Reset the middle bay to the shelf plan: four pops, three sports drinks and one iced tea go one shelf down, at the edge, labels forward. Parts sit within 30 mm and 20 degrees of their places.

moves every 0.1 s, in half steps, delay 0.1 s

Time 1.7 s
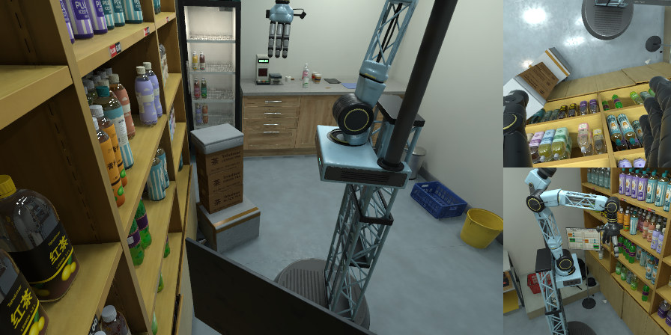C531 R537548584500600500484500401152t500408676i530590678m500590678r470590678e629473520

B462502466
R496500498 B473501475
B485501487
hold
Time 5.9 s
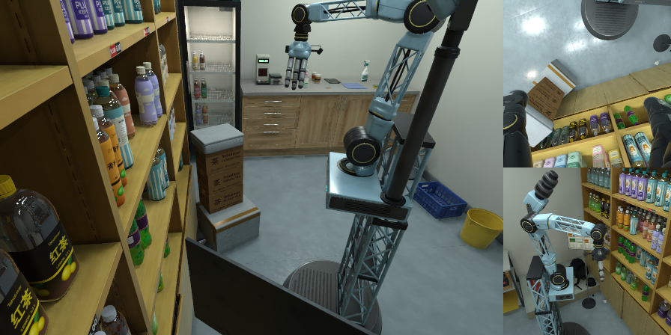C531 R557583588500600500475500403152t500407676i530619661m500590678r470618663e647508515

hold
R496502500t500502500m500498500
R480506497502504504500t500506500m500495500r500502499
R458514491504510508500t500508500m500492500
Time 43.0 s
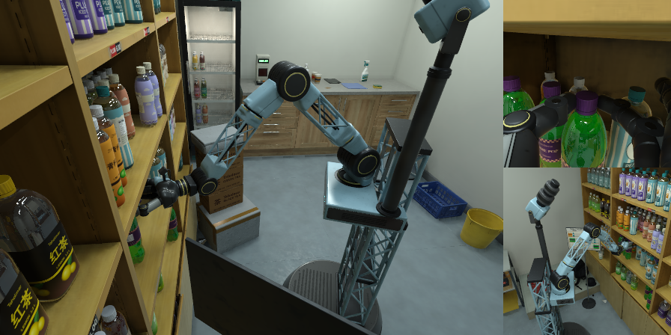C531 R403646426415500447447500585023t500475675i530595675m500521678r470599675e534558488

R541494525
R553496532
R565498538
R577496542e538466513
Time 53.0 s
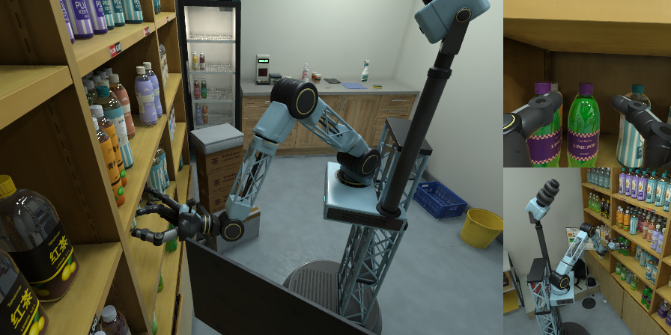C531 R422649409404479480480500598065t500455675i530624657m500543678r470625657e536566466

hold
R486500498t500503501m500496500
R468500493t500505501m500495500
R444500488t500505500m500495499
R432500486t500505500m500494500
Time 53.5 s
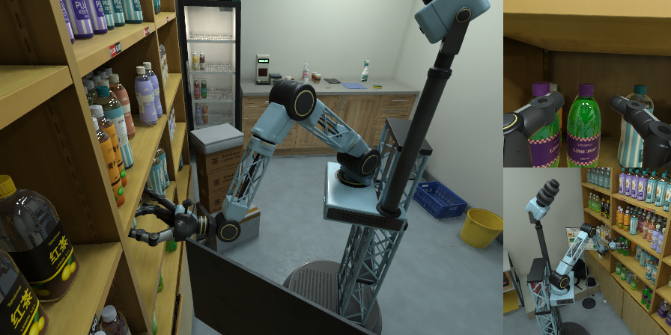C531 R418649408404479480480500598059t500457676i530624657m500540678r470625657e535568466

R430502486500498500500t500505500m500495500
R434500486t500505500m500495500
R448500490t500505500m500495500
R462498493t500505500m500495500
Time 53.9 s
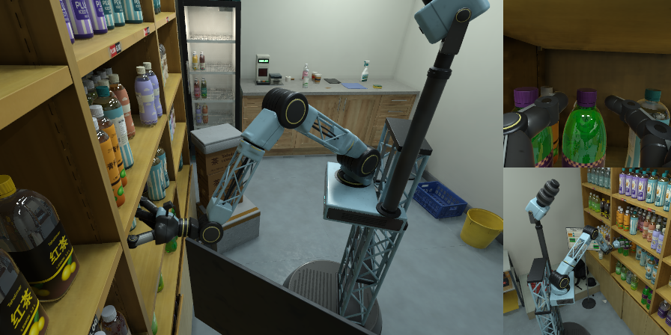C531 R404649405404479480479500598048t500463676i530624657m500534678r470625657e530574466

R480500495t500505500m500495500
Rt500505500m500495500
Rt500505500m500495500
Rt500505500m500495500
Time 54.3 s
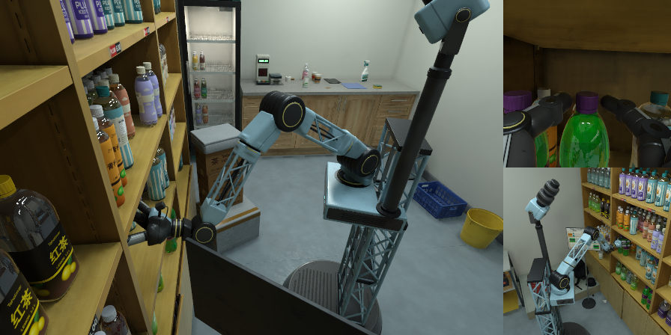C531 R400649404404479480479500598036t500468676i530624657m500528678r470625657e528577465

Rt500505500m500495500
Rt500505500m500495500
Rt500505500m500500499
Rt500504499i500500501m500492498r500499501
Rt500513495i500496504m500478491r500494505
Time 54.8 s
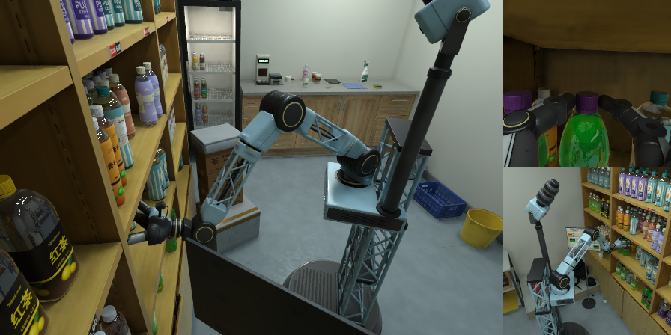C531 R400649404404479480479500598027t500473676i530624657m500524678r470625657e528577466

Rt500522491i500493506m500464484r500493506
Rt500524489i500493506m500462481r500492506
Rt500525489i500492506m500462481r500492506
R502496502i500492506r500492506
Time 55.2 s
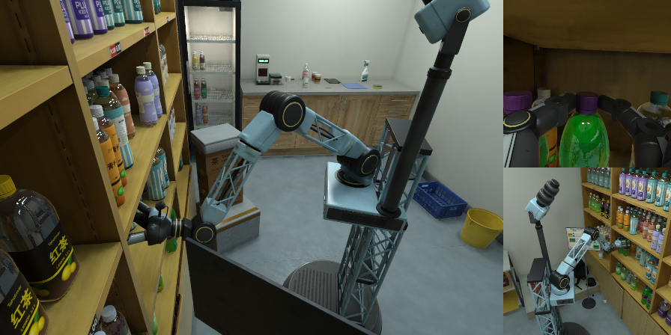C531 R400649404404479480479500598023t500475675i530619662m500522677r470618662e528577466

R502494502t500524490i500492506r500492505
R500488502i500492505r500492505
R500482500i500492505r500492505
Ri500493504r500492505
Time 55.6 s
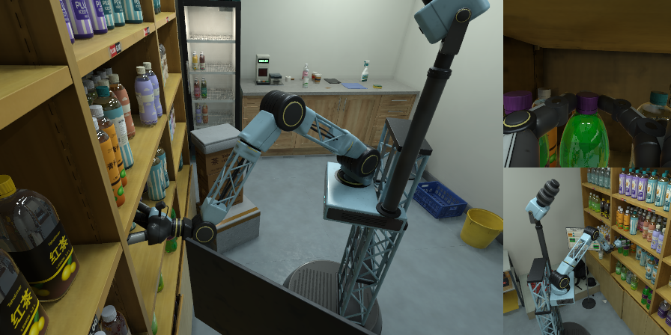C531 R400648405404480480479500598023t500476675i530609669m500522677r470608669e528576466

Ri500493504r500492504
Ri500494503r500493503
R500492502
Ri500496502r500496502
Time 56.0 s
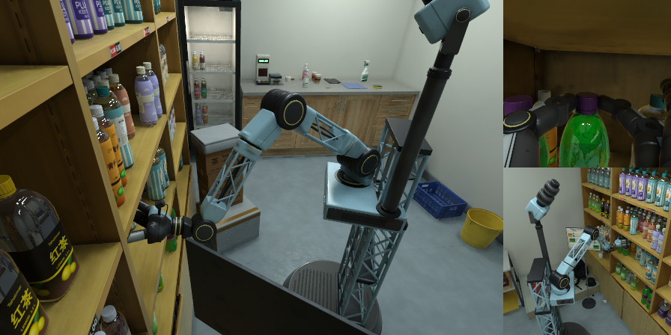C531 R400647404404480480479500598023t500476675i530601674m500522677r470598675e529575466

Ri500515491r500513493
Ri500515491r500515492
Ri500514491r500515491
Ri500513490r500514490
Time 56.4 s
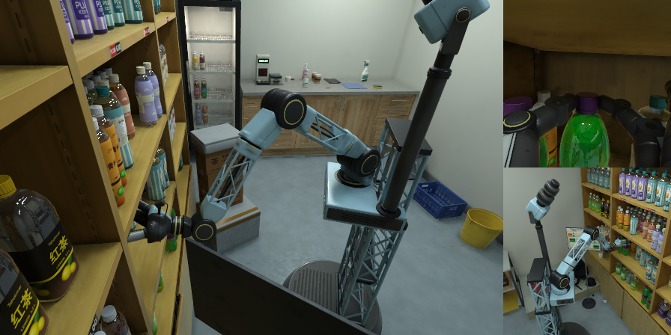C531 R400646405404480480479500598023t500476675i530609669m500522677r470606671e529575466

Ri500512491r500513490
hold
Rr500506495
hold
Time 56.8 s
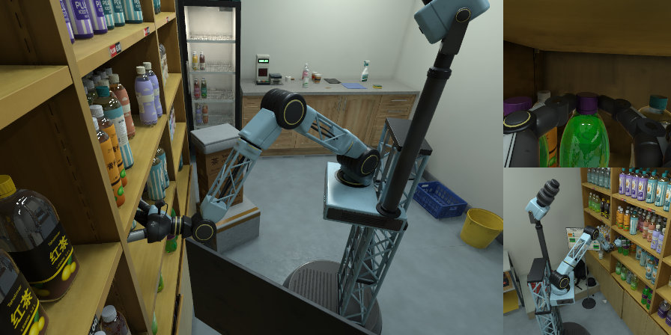C531 R400646405404480480479500598023t500476675i530623658m500522677r470621660e529575466

hold
hold
hold
R512496502e506494494
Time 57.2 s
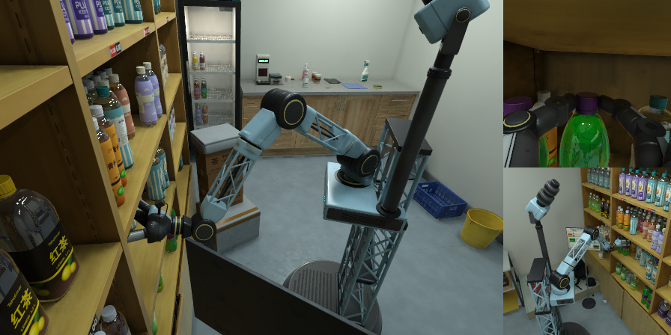C531 R400646405404479480479500598023t500476675i530624658m500522677r470624657e529575466

R524496505e512488494
R540494507
R550494512
R564494514
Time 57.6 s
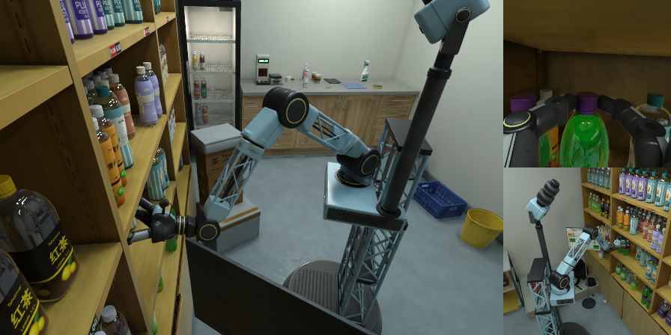C531 R404647405404480479479500598023t500476675i530624658m500522677r470624657e531573466

R578496514
R594496515
R605496519
R603500523498502502500e534466497
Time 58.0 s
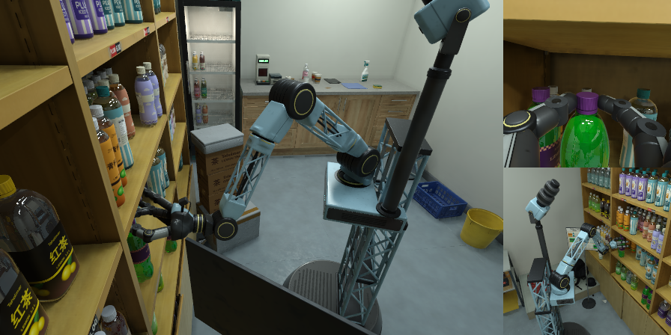C531 R419647408404480479479500598023t500476675i530624658m500522677r470624657e536566467

R593508529e528476493
R579522536
R565532546500504500500
R546540557500506500500
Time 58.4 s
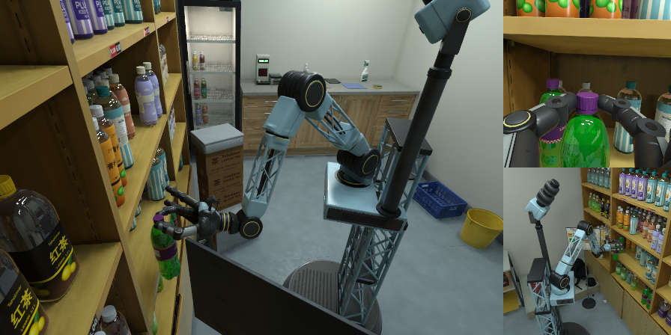C531 R439649413404479480479500598023t500476675i530624658m500522677r470624657e542560466

R530550565500506502500
R514562574500506502500
R502570580498508502500
R493576584500508502500
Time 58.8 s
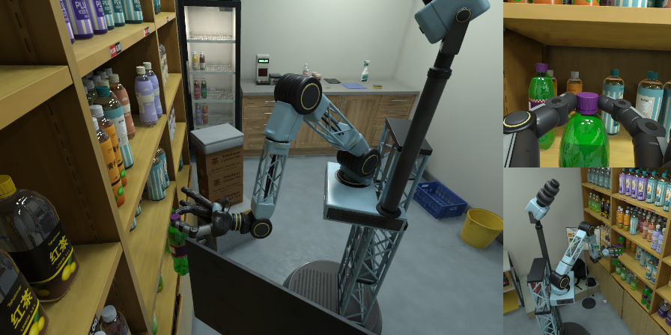C531 R446659426404480483483500598023t500476675i530624658m500522677r470624657e538564467

R489578588500508502500e446562502
R487578588500508500500e448564504
R489576588500508500500e448566510
R489576588500508500500e447570516
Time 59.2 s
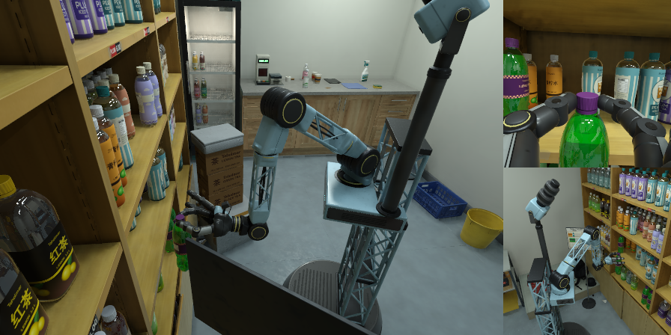C531 R444675443403479488488500599023t500476675i530624658m500522677r470624657e527576468

R489578588500508500500e449572518
R489576588500508500500e451574521
R489576586500508500500e453576523
R489576586500506500500e455578525
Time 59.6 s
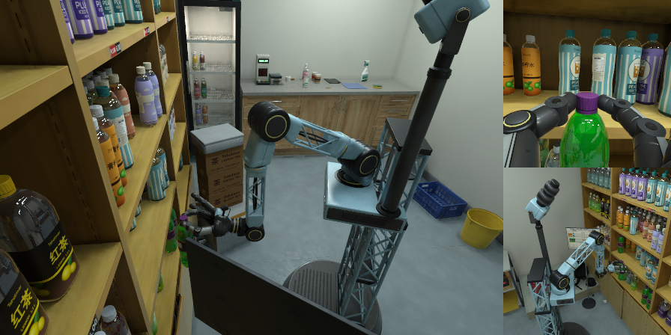C531 R442691460402479493493500600023t500476675i530624658m500522677r470624657e517590472

R489576586500506500500
R489576586500508500500
R489576588500508500500
R489576586500508500500
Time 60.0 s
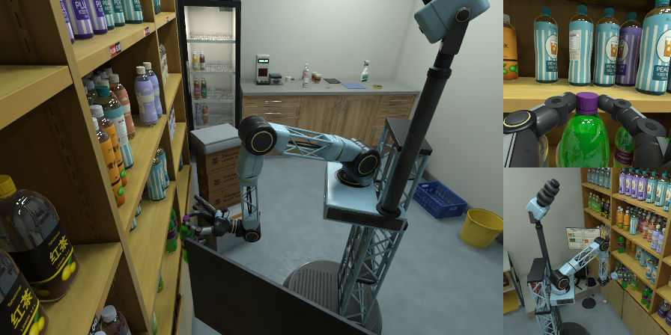C531 R440707478402479498497500600023t500476675i530624658m500522677r470624657e508606478

R487574586500508500500e471580535
R480570577500506500500
R470564567500506500500
R454554555500506500500
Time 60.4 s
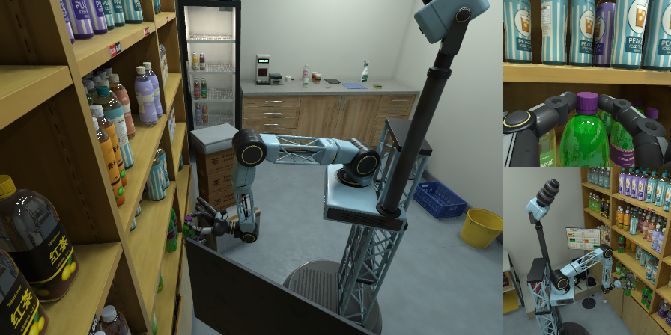C531 R437723495402479502502500600023t500476675i530624658m500522677r470624657e502622485

R443548544
R429538530500504500500
R421532518e494538514
R418520503e498524502
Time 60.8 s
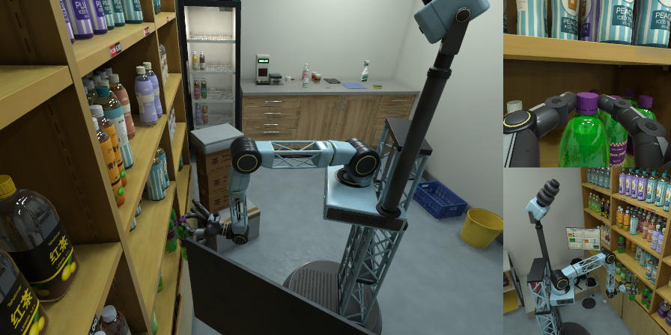C531 R426734504403478505505500600023t500476675i530624658m500522677r470624657e499634492

R420512496
R430506492
R440502492
R456502495
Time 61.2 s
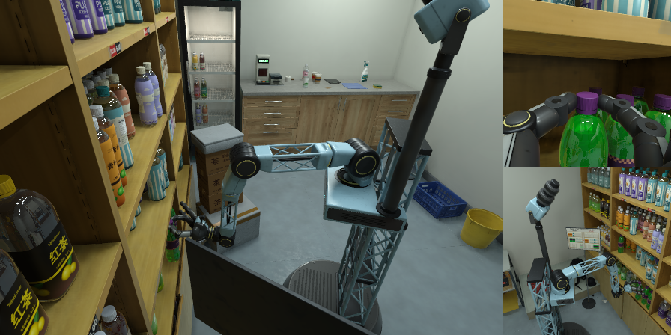C531 R410739505403478506506500600023t500476675i530624658m500522677r470624657e498640493

R468504495
R484506498
R494506498
R500508500
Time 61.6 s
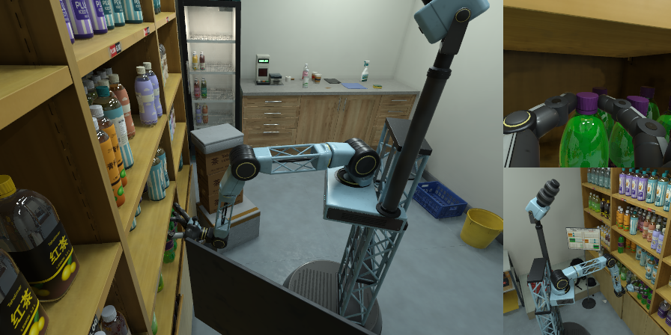C531 R403740504403478506506500600023t500476675i530624658m500522677r470624657e498643494

R500506500
R500504500
R502506498
hold
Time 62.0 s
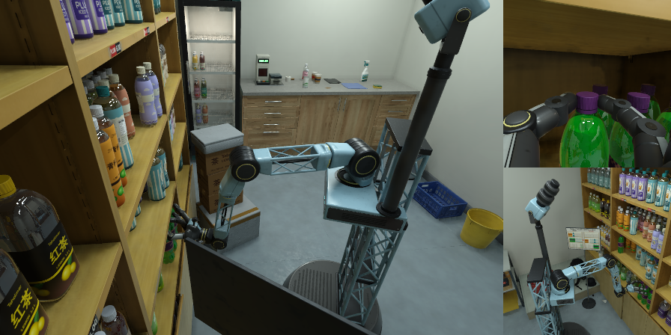C531 R403742504403478506506500600023t500476675i530624658m500522678r470624657e498644494

hold
hold
R504510500t500512496m500480493
Rt500499500m500499500
R504510500m500501500
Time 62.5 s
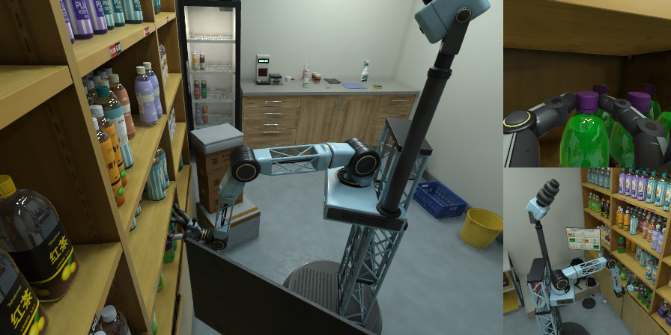C531 R403742504403478506506500600024t500475675i530624658m500523678r470624657e498645494

hold
Rt500499500
R500500500m500500499
Rt500495500m500504499
Rt500491500m500509499
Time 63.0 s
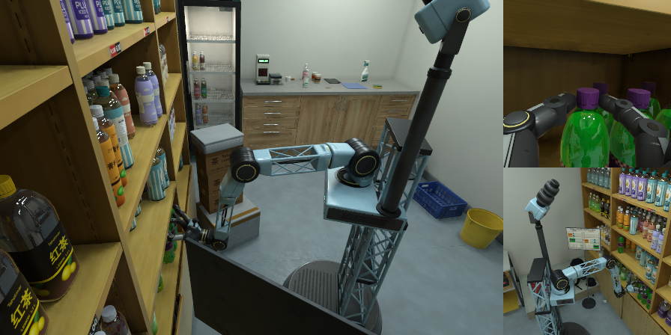C531 R403743504403479506506500600028t500473676i530624658m500525678r470624657e498645494

Rt500491500m500510500
Rm500506501
hold
R510500500t500497500m500502500
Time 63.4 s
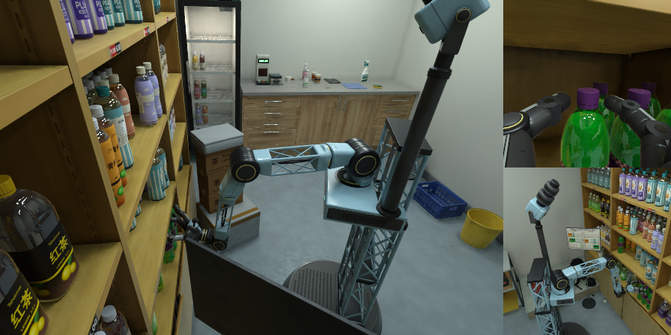C531 R403743504402479506506500600046t500465676i530624658m500534678r470624657e498645494

R526500499t500494500m500505500e500492492
R546500499t500491500m500508500e502488486
R566498498m500507500
R574494498
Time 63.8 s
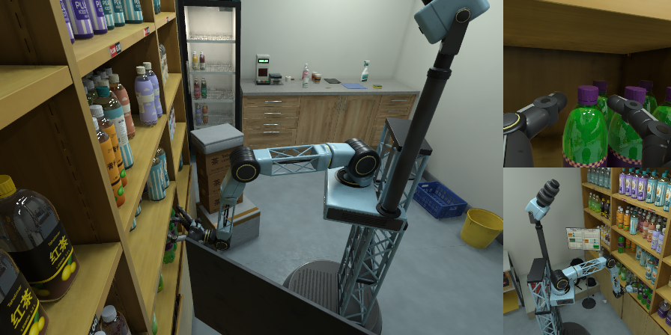C531 R408743503402479506506500600056t500460676i530624658m500539678r470624657e498644493

R568490496500498500500
R559474484500492502500
R555452464500486502500
R550434446500480502500e511440466
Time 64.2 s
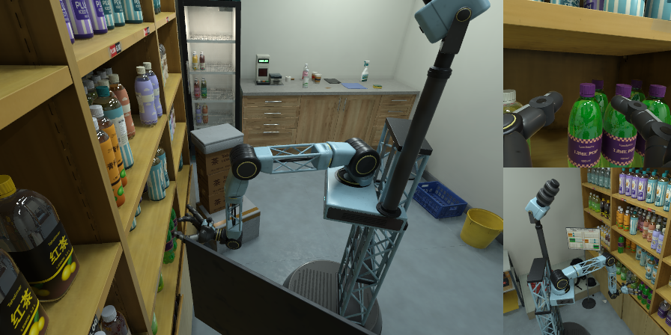C531 R422741502402480504504500600064t500455676i530624658m500543678r470624657e498640491

R544422433500478502500e517426457
R536420431500476502500e519428461
R532418429500476502500e523422461
R528416429500476502500
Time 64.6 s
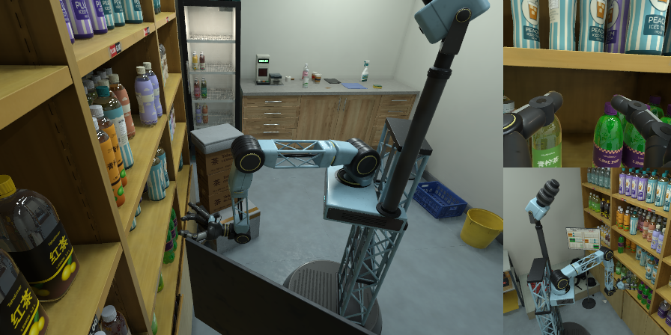C531 R431727490403480490489500599065t500455676i530624658m500543678r470624657e501626484

R526416427500476502500
R524416427500474502500
R524416429500474502500e533424471
R524418427500474500500e539424465
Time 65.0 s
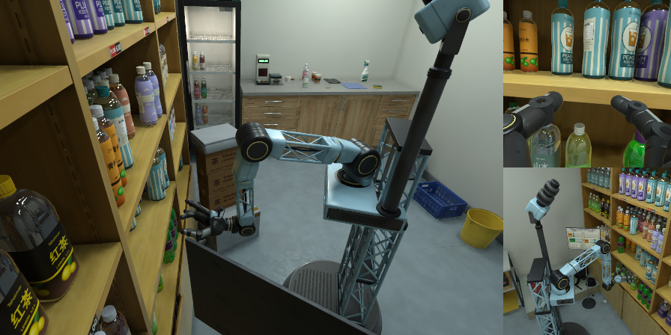C531 R437710475406480474473500596065t500455676i530624658m500543678r470624657e507610478

R522418427500476500500
R522418427500476502500
R522418429500476502500
R522418429500474500500e547426483
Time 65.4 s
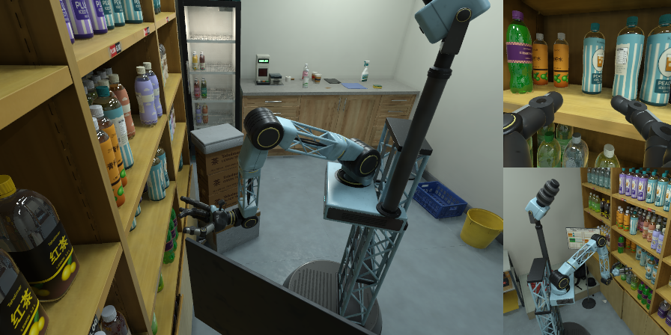C531 R441694459411479458457500590065t500455676i530624658m500543678r470624657e515594472

R524418427500474500500e551426484
R522418427500476500500e552428488
R520418427500476500500e552432494
R514416428500476500500e552434498
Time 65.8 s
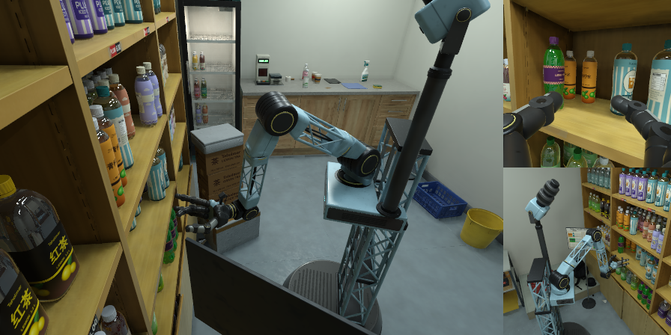C531 R446677444420480444443500582065t500455676i530624658m500543678r470624657e525579469

R510416426500474500500e550438500
R500418424500474500500e546444501
R488420424500476500500e542452503
R470430433500480500500
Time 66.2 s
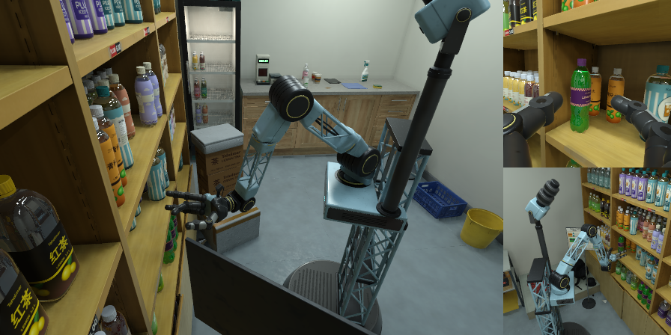C531 R448661428431479431429501571065t500455676i530624658m500543678r470624657e535566468

R450446446500484500500
R429466458502490500500
R415486463502496500500e480524493
R413496459e474536485
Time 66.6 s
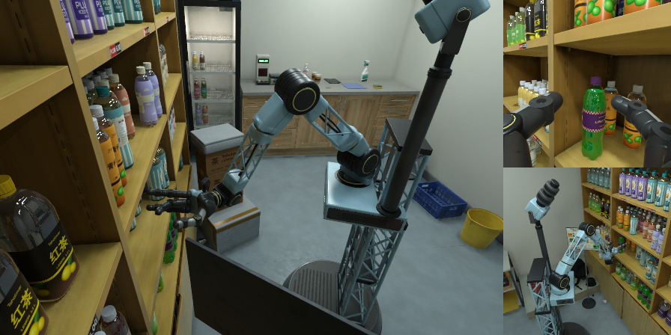C531 R439649416439479423422501562065t500455676i530624658m500543678r470624657e538562469

R419500451e477538481
R436502450e481534481
R455500459e488524484
R475502473
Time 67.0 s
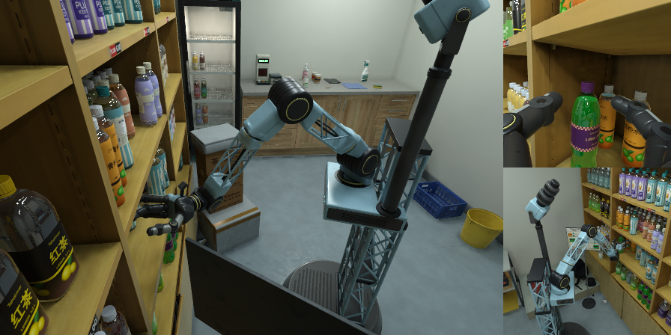C531 R423648407440479422421500561065t500455676i530624658m500543678r470624657e533569466

hold
hold
R500500502
hold
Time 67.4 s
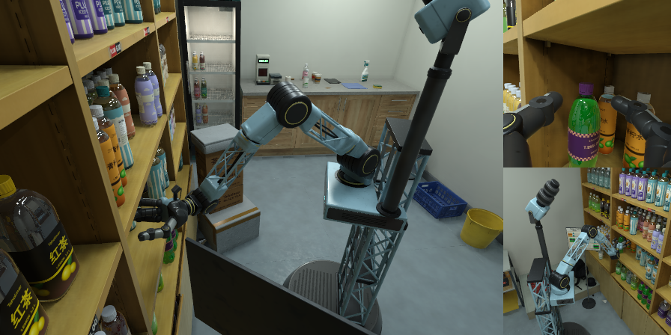C531 R420649403440480423421500562065t500455676i530624658m500543678r470624657e533571465

R500500500
hold
hold
R500502500
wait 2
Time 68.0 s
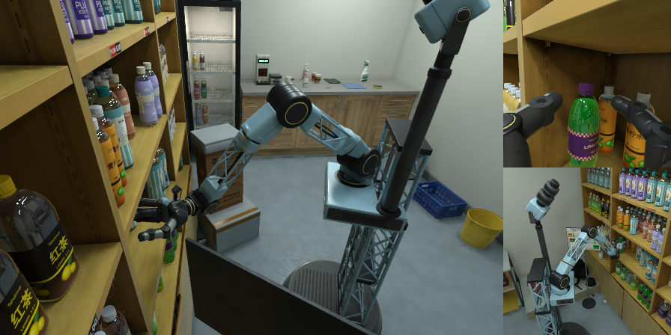C531 R420649403439480423421500562065t500455676i530624658m500543678r470624657e533571465

hold
R490498490t500502500m500498500
R481500475t500505500m500495500
R467500457498500500500
R460500445t500505500m500495500
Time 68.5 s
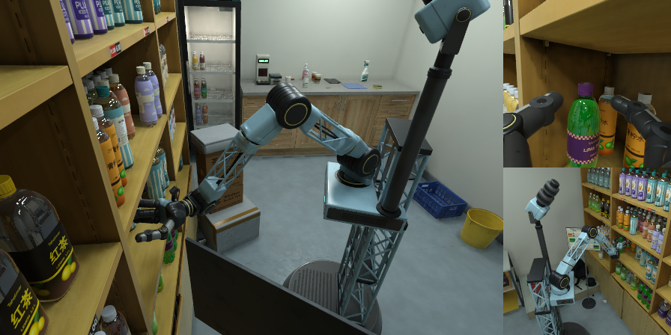C531 R418649401439480423421500562062t500456676i530624658m500541678r470624657e532573464

R458498443t500505500m500495500e487534476
R462500449500500500500t500505500m500495500e491532476
R469498459t500505500m500495500
R477500473t500505500m500495500
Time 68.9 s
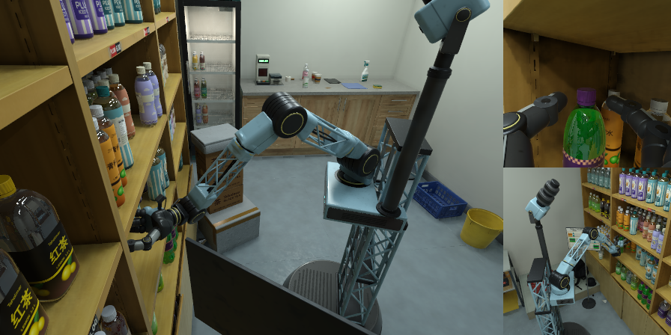C531 R410649390440479423421501561050t500462676i530624658m500535678r470624657e529579460

R486498488t500505500m500495500
Rt500505500m500495500
R500498500t500505500m500495500
Rt500505500m500495500
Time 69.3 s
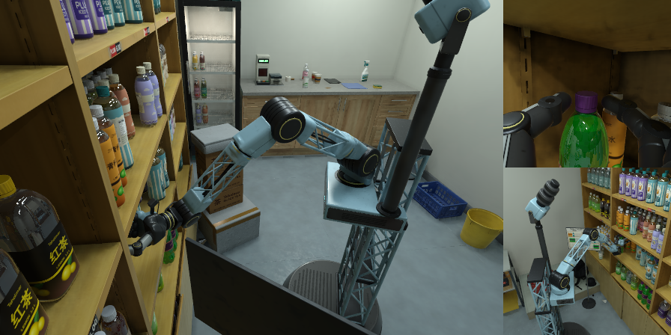C531 R406649386440479423421501562039t500467676i530624658m500529678r470624657e528582459

Rt500505500m500495500
Rt500505500m500495500
Rt500505500m500495500
Rt500504499m500494498
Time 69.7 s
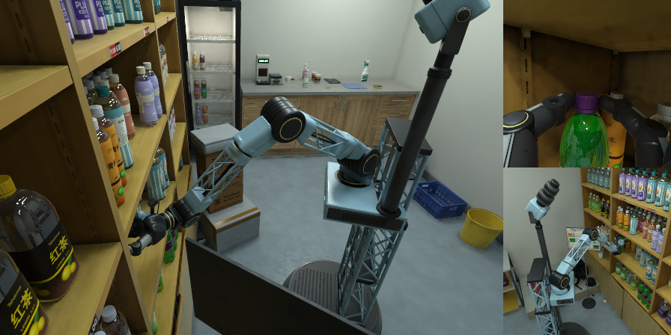C531 R406649386440479423421501562027t500473676i530624658m500524678r470624657e528582459

Rt500513495i500497503m500480492r500496504
Rt500522491i500493506m500467484r500493506
Rt500524489i500493506m500463481r500493506
Rt500525490i500492506m500463482r500492506
R502498502t500524490i500492506r500492506
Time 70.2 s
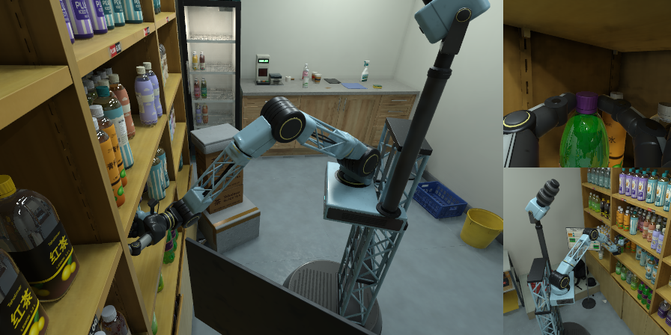C531 R406649386440479423421501562023t500475675i530619662m500522677r470618662e528582459

R502494502i500492506r500492506
R500488502i500492505r500492505
R500482500i500494504r500492505
Rr500493504
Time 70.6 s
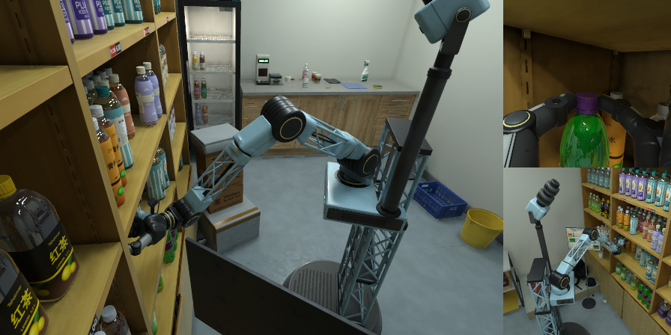C531 R406649386439479423421501562023t500476675i530609669m500522677r470609669e528581459

Ri500495503r500493504
Ri500497502
R500492500r500496502
hold
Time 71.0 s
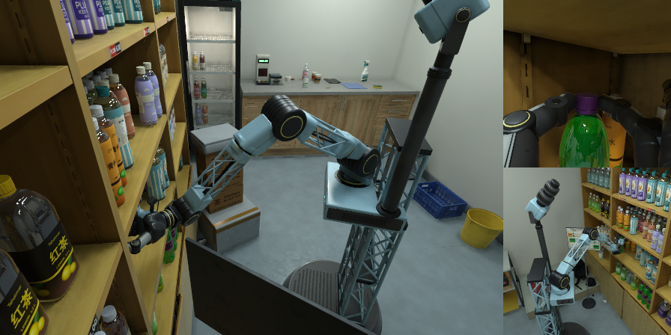C531 R406647386440479423421501562023t500476675i530604673m500522677r470601674e529580459

Rr500497501
R502494502i500501499r500497501
R502492502
Ri500500499r500498501
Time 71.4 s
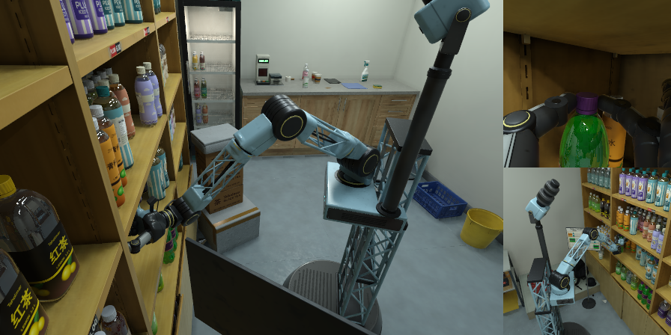C531 R406647386440479423421501562023t500476675i530603673m500522677r470597675e529580460

Ri500498501
Ri500496502
Ri500495503
hold
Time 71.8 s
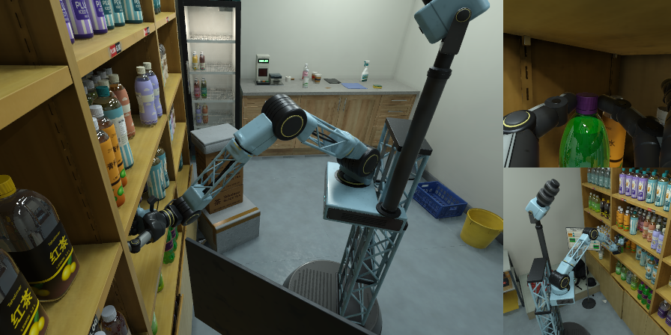C531 R406646386440479423421501562023t500476675i530602673m500522677r470595676e529580460

hold
hold
hold
hold
